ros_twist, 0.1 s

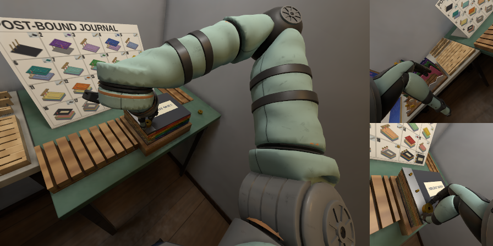R 459 -218 117, 0 0 -100, 50 -86 0, 12, tips 12 22 105, 12 57 105, 6 36 62. L 430 271 233, 0 0 -100, -100 0 0, 81, tips 13 10 103, 18 -89 104, 3 -90 105. Base. Head -44 32. Camera 222 -62 413, 41 -60 -69, -66 -72 22

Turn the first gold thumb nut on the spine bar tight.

right_twist: {linear: {x: 0.000, y: 0.000, z: 0.000}, angular: {x: 0.00, y: 0.00, z: 0.00}}
right_gripper: {position: 0.000}
right_thumb: {thumb_x: 0.000, thumb_y: 0.050, thumb_z: -0.009}
right_index: {index_x: 0.010, index_y: -0.042, index_z: -0.008}
right_middle: {middle_x: 0.000, middle_y: -0.001, middle_z: -0.012}
left_twist: {linear: {x: 0.000, y: 0.000, z: 0.000}, angular: {x: 0.00, y: 0.00, z: 0.00}}
left_gripper: {position: 0.081}
left_thumb: {thumb_x: 0.000, thumb_y: 0.000, thumb_z: 0.000}
left_index: {index_x: 0.000, index_y: 0.000, index_z: 0.000}
left_middle: {middle_x: 0.000, middle_y: 0.000, middle_z: 0.000}
cmd_vel: {linear: {x: 0.000, y: 0.000}, angular: {z: 0.00}}
head: {pan: 0.00, tilt: 0.00}
